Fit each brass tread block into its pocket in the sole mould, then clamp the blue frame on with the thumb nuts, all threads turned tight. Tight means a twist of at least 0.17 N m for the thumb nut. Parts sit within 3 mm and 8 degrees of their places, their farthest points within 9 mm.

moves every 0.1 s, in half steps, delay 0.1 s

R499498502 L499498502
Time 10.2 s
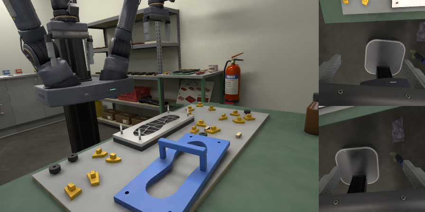C515 R430505415500600500427500431110e366410443 L501485480500600500427500431110e472409551

B504498501
B513494505
L498500499 B526488511
R500502496 B539482516
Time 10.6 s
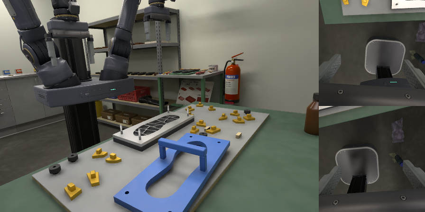C515 R432504413500600500428500431110e367410441 L502485479500600500428500431110e472409549

B550477520
B556474522
B557474523
B556475522
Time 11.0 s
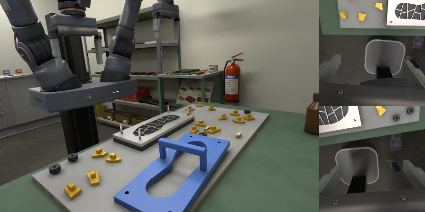C515 R446505392500600500432500427110e378410420 L512485463500600500432500427110e477409534

B552476521
B543480517
B532485513
B518492507
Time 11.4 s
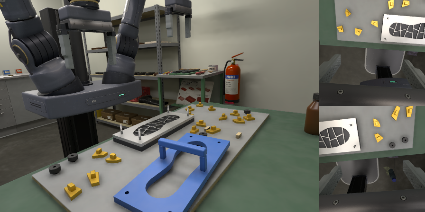C515 R460505374500600501436500423110e392410397 L522485448500600500436500423110e484409517

hold
hold
hold
hold
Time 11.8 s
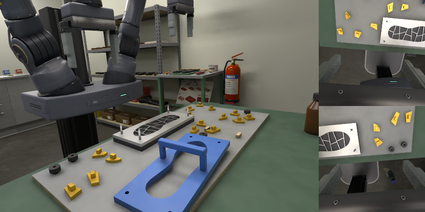C515 R462504373500600500437500422110e395410392 L523485447500600500437500422110e486409513

hold
hold
hold
hold
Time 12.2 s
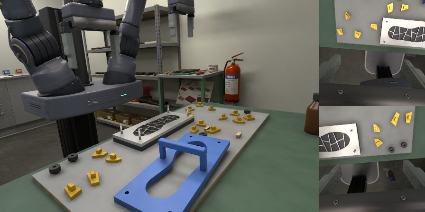C515 R462505372500600500437500422110e395410392 L524485446500600500437500422110e486409513

R499506502e503508499 L499506502e501508498
R499520502e503522499 L499520502e501522498
R499536502e503538499 L497536501e501538498
R497548501e503546499 L497548501e501546498
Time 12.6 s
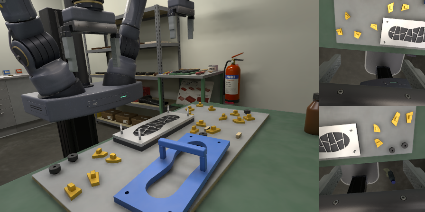C515 R462508372500600500437500422110e395412392 L524488447500600500437500422110e486410513

R497558501e506548496 L497558501e503548497
R497552501e503546497 L499554502e503546497
R500542500e501544498 L499542502e501544498
R500540500e500544500 L499538502e500544500
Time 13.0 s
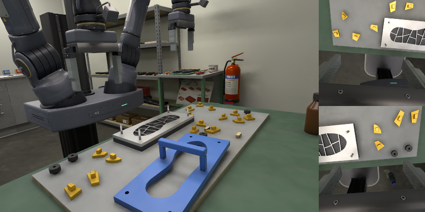C515 R462518372500600500437500422110e396422391 L524499447500600500437500422110e486420513

R499544502e503546499 L497542501e501546498
R499542502e500544500 L499542502e501544498
R497540501e500544500 L497542501e501544498
R497530501e497542503 L497532501e499542502
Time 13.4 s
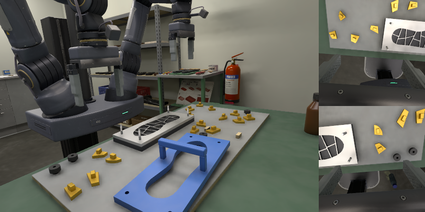C515 R462527372500600500437500422110e396431391 L524508447500600500437500422110e486429513

R497516501e497530503 L497516501e499530502
R499504502
hold
hold
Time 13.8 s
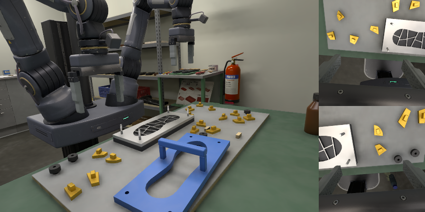C515 R462530372500600500437500422110e395437392 L523511447500600500437500422110e486435513

hold
L507508505500494500477
L518520510500486500460
L539542516500468500460
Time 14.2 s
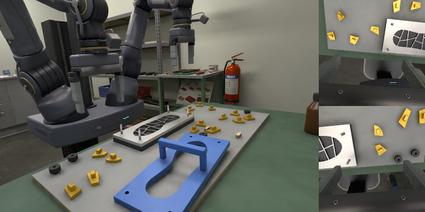C515 R462531372500600500437500422110e395436392 L524512447500600500439500421110e486435513

L557562524500450500460
L570578530500440500460
L576584532500436500460
L577584533499434497460
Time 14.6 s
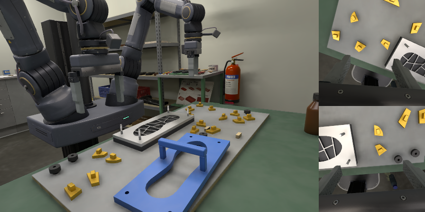C515 R462531372500600500437500422110e395436392 L537525452499600500470500405070e491436509

L577584533499434497460
L570584530501440498460
L559582525500450500467
L537580516498468499500
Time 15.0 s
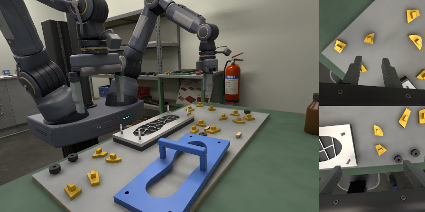C515 R462531372500600500437500422110e395436392 L552543458499600501514501401028e500440501

L516574509499484497500
L503552503
L499528502
L497512501
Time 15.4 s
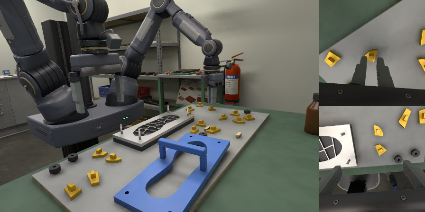C515 R462531372500600500437500422110e395436392 L555556459500600500525500403017e508446495

hold
hold
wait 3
L500496500
hold
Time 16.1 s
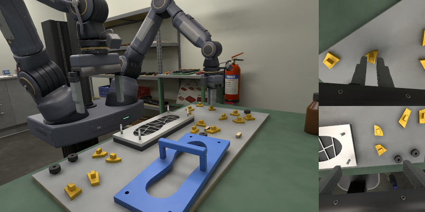C515 R462531372500600500437500422110e395436392 L555557459500600500524500403017e508446495

L497496501
hold
hold
L499512502500498500500
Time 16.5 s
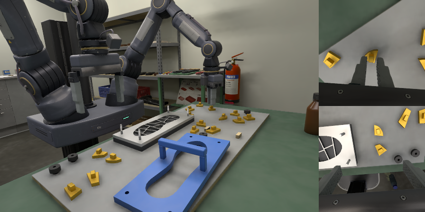C515 R462531372500600500437500422110e395436392 L555556459500600500524500403017e508446495

L500522504
L500524504
L499516502500500500483
hold
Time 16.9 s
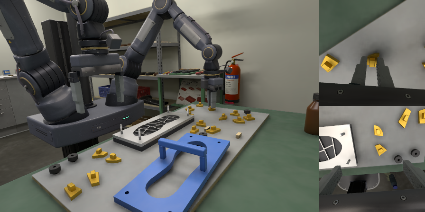C515 R462531372500600500437500422110e395436392 L555560460500600500525500403017e510447494

hold
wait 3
R498500499500500500467
R499502497 L497490501
R502508494500498500460 L496478498
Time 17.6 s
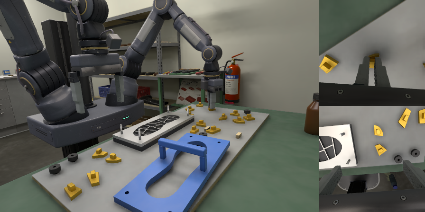C515 R462531372500600500437500422110e395436392 L555561460500600500525500403008e510448493

R505518487500496500460 L485452489500508500500
R509528480500494500460 L470430474500520500500
R512542471500492500460 L439424448500540500500
R516550463498490499460 L411438428500556500500
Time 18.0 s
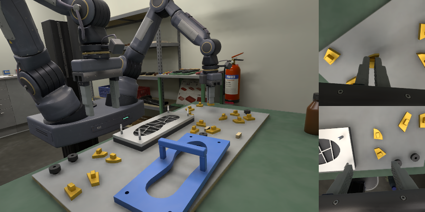C515 R464534370499600500439500421061e398437390 L553553457500600500519500402008e506444496

R519556460498490499470 L395464414500566500500
R517556466501490498500 L391484408500568500500
R512556477501492498500 L395500410501568503500
R504554486 L396508413501568503500
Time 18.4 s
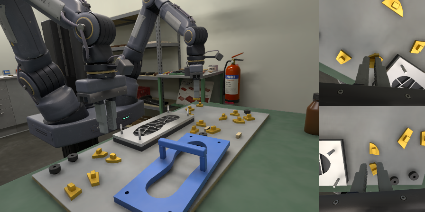C515 R467545362500600500444500417016e407442383 L534544441501600500477500403008e499440495

R500546496 L413530428500556500500
R500534500 L432548445498542499500
R500522500 L460548470497524501500
R500512500 L485532489
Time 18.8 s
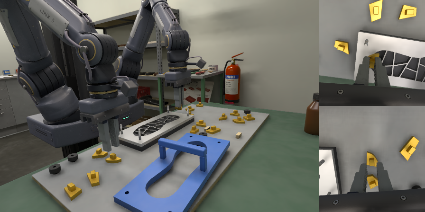C515 R468555360500600501446500416016e412445379 L516550425500600501440501420008e499442484

L497514501
L499504502500500500500
R499498502
hold
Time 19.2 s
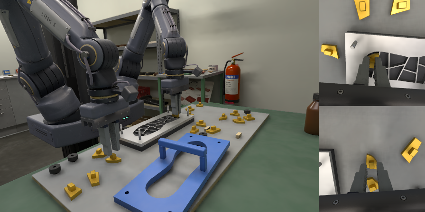C515 R468557360500600500446500416016e413446379 L514554424500600500437500423008e500444481

hold
hold
R499498502
R498496504
L499498502
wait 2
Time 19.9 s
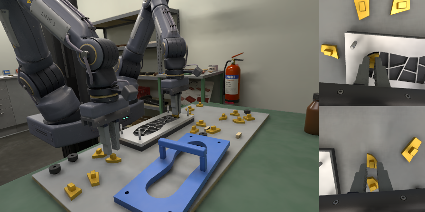C515 R468557360500600500446500416016e413445379 L514554424500600500437500423008e500444481

R500512500500498500500 L500500500
R500522500 L502504501
R500522500500498500500 L502512501
R499514502 L499518502
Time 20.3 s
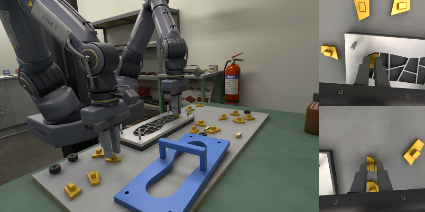C515 R468560360500600500447500415016e414446378 L514555424500600500437500423008e500444481

L497514501
hold
L499500502
hold
R499498502498500499483 L499500502500498500510
L499500502500498500508
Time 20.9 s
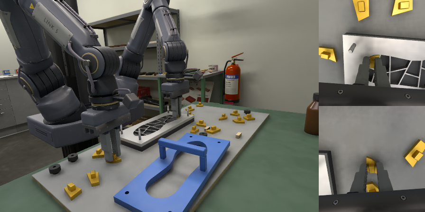C515 R468561360500600500447500415016e415447377 L514557424500600500437500423008e501445479

hold
hold
hold
hold
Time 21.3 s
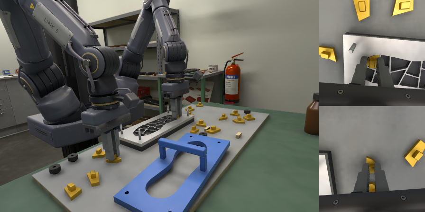C515 R468561360500600500447500415008e415447378 L514557424500600500437500422016e501445479

L499498502
R499488502500498500500 L499492502
R501474507499494502500 L499486502
R512444523500474500500 L502474501
R523422542500450500500 L504464500
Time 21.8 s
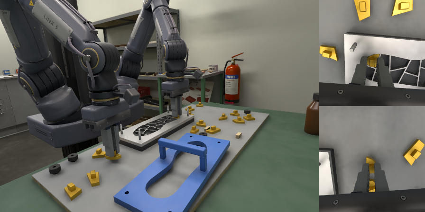C515 R469558361500600500450499414008e414446378 L514556424500600500437500422016e500444480

R538424564500422500500 L514458502500496500500
R548444581499400502500 L528460501500492500500
R553472590499388502500 L558472503500482500500
R551490589500388500500 L582484500500476500500
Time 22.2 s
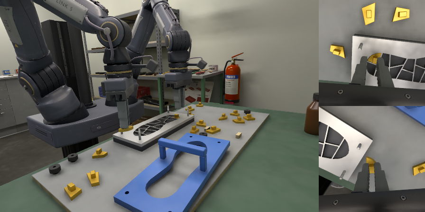C515 R477544375500600499507499400008e411443382 L518548424500600500440500420016e499443484

R551500589502390501500 L595494501500472500500
R551500589502388501500 L598498500500472500500
R552498592500386500500 L602500500501470498500
R552498592501388498500 L602500500501470498500
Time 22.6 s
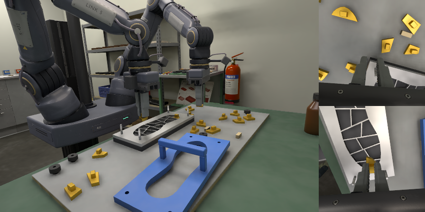C515 R488544393499600500576500435008e420446382 L538547423499600500457500409016e504446482

R551498589501390498500 L600504501500470500500
R551500589500388500500 L602508500498470499500
R552502592500386500500e574544501 L604518501499470497500
R551506589500390500500 L602524500501470498500
